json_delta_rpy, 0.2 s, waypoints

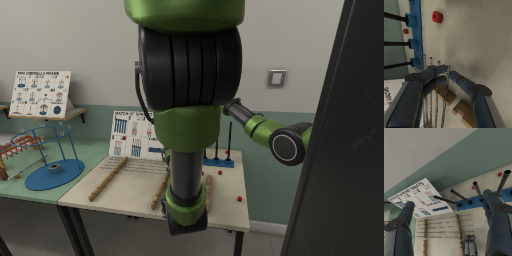R 715 355 1059, 68 33 -66, -1 -89 -46, 126, tips 0 -75 146, 12 74 147, -12 74 147. L 578 402 754, 67 4 -74, -74 -4 -68, 3, tips 0 10 145, 12 -10 146, -12 -10 146. Base. Camera -180 155 1364, 89 21 -40, 22 -97 -2

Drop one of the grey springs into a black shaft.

{"right": {"position": {"x": -0.2, "y": 0.1, "z": 0.0}, "thumb": {"thumb_x": 0.0, "thumb_y": 0.1, "thumb_z": 0.0}, "index": {"index_x": 0.0, "index_y": -0.1, "index_z": 0.0}, "middle": {"middle_x": 0.0, "middle_y": -0.1, "middle_z": 0.0}}, "left": {"position": {"x": 0.2, "y": 0.1, "z": 18.5}, "rotation": {"roll": -2.8, "pitch": -5.3, "yaw": 0.1}, "grip": 0.00, "thumb": {"thumb_x": 0.0, "thumb_y": -6.4, "thumb_z": -2.7}, "index": {"index_x": 0.0, "index_y": 4.5, "index_z": -1.8}, "middle": {"middle_x": 0.0, "middle_y": 4.7, "middle_z": -1.8}}, "base": {"forward": 0.0, "left": -0.1, "turn_left": 0.0}}
